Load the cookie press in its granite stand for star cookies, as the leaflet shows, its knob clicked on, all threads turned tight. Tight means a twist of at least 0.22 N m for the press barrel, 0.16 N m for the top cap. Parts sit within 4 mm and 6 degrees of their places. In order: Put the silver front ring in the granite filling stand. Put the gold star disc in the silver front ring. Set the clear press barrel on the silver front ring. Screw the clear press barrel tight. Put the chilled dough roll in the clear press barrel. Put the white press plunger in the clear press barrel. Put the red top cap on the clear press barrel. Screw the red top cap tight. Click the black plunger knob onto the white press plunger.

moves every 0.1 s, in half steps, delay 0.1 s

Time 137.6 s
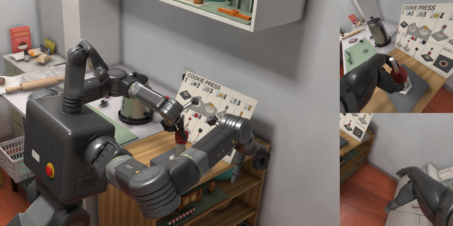C528 R569698526499600500575500566096t515488623i523606624m506606625r490540566l479539560e501660451 L522737646537592514537500407052t515487625i524421626m506420626r490460566l479461560e453691663

Lt501487498i499508499m500509498r500500498l500499498
Lt502476496i499513498m499514497r500500497l501500497
Lt502471494i499515498m499514496l501499497
L498498502500516500500r500500497l501499497
L497498504500536500500t502470493i498516497m500515496r500500497
L497500506500566500500l500500498e443482551
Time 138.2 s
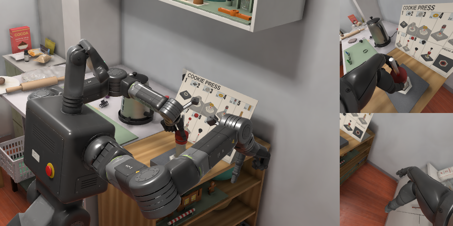C528 R569698526499600500575500566096t515488623i523606624m506606625r490540566l479539560e501660451 L522737646537592513534500406047t516485624i524423625m506423625r490460562l479460556e452691663

L497500508500594500500r500500497l500500498
L497500508500612500500e391486574
L499500508498614500500t500471493r499499497l500499498e386496565
L501500506498612500500e396500550
L501502504498608500500e414494535
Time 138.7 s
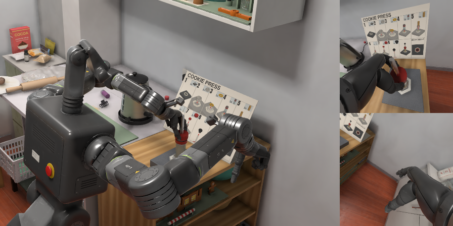C528 R568698526500600500575500566096t515488623i523606624m506606625r490540566l479539560e501661451 L522737646536592484461499408047t516485624i524423625m506423625r490459558l479460553e431687678

L502502502500596498500r500499499l500499499
L502502502498584498500e464490511
L502502502498574500500
L503502505498572500500r500499499l500500499
L504502503498570500500
